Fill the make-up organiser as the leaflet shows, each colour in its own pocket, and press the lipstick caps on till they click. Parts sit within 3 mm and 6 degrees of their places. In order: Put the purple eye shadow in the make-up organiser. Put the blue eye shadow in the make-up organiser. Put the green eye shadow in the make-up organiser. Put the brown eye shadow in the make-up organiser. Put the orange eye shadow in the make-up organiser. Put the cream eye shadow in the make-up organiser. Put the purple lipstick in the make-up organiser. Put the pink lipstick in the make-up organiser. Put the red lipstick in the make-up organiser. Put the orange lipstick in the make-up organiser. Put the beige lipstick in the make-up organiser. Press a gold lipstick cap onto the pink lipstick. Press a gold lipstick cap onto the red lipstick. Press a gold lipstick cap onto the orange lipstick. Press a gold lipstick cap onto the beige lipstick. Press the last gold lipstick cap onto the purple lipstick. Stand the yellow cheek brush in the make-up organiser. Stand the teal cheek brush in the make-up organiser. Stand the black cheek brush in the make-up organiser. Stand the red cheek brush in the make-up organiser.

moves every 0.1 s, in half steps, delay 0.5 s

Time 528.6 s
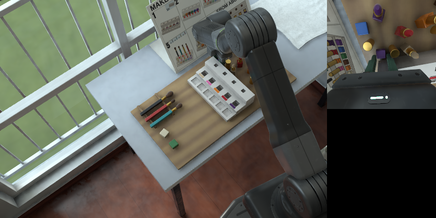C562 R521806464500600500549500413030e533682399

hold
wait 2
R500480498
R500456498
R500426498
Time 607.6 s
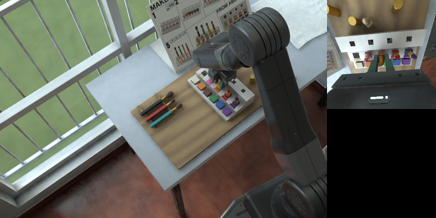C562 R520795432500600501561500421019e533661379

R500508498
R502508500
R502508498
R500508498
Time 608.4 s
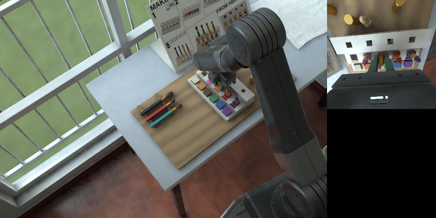C562 R520799432500600500561500421019e532663381

R502500500500500500506
hold
R500498498
hold
R500498498
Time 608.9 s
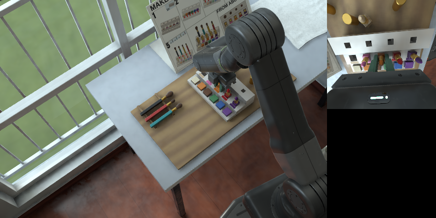C562 R520800432500600500561500421019e532664381

hold
hold
R500482498
R502464500
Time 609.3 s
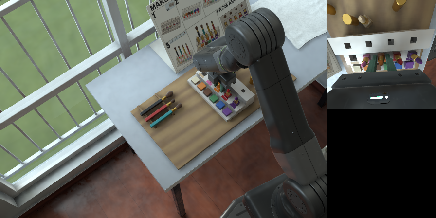C562 R520800432500600500561500421025e532664381

R509442509500492500500
R517432521500480500505
R531446541500464500500
R542470558498450500500
R549488567498444498500
R548496563500444498500
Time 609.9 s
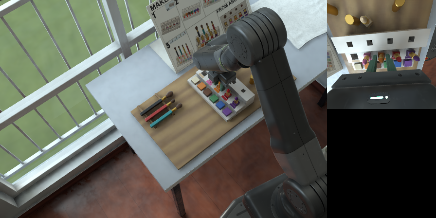C562 R520795432500600500562500421025e534660378

R539504550500454500500
R527510536500466500500
R514516518
R505516505502494500500
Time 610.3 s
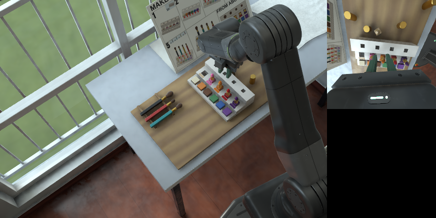C562 R527785442500600500582500443028e541660381

R500512498
R500506498
hold
hold
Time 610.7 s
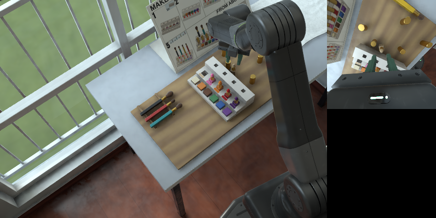C562 R535787452500600499595500470030e543664387

hold
R501520496
R501544496500498498500
R501552496
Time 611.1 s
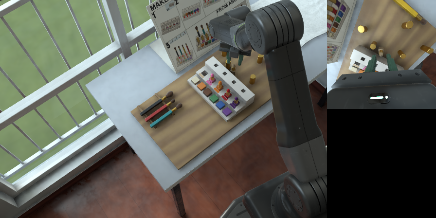C562 R535789452500600500596500471030e543665388

R500544498500500500500
R500532498
R500522498
R500512498
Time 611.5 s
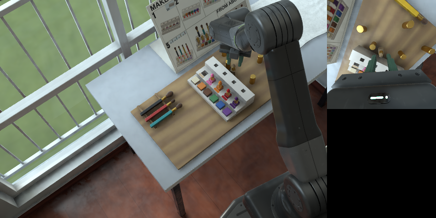C562 R535794452501600500596499471030e542667390

R500506498
hold
hold
R500498498500500500470
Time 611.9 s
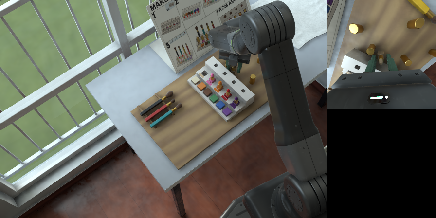C562 R535802452501600500596499471030e541671393

hold
hold
hold
hold
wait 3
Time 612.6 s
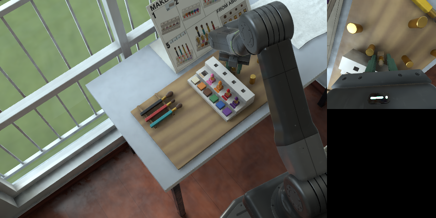C562 R535803452501600500596499471030e540672394

R500482498
R500462498
R500436498
R494420499500504500500
R466424495500522500500
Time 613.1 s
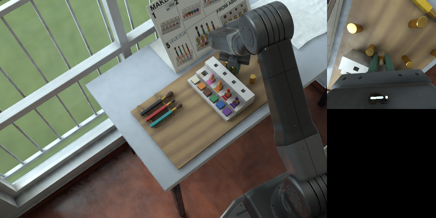C562 R535803452501600500596499471019e540672394

R436442493500540500500
R418468493500552500500
R414490492502556500500
R417514490502554502500
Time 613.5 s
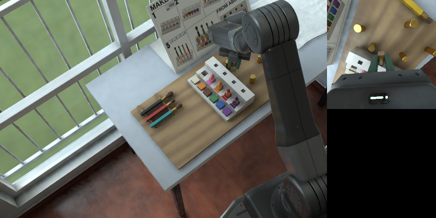C562 R535791452500600500596500470019e542665388

R426530492500548502500
R452540495500532502500
R474538496502518500500
R492530497
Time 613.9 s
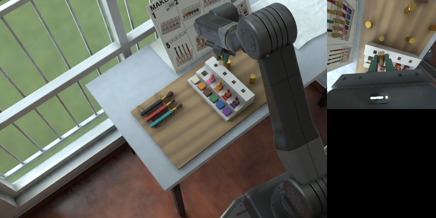C562 R519783450501600500579499439019e536663383

R498522498
R502512498
R502504500
hold
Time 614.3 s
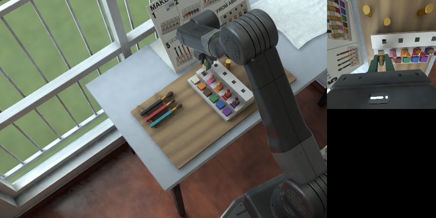C562 R507791450501600500561500421019e528669385

hold
R500498498
hold
hold
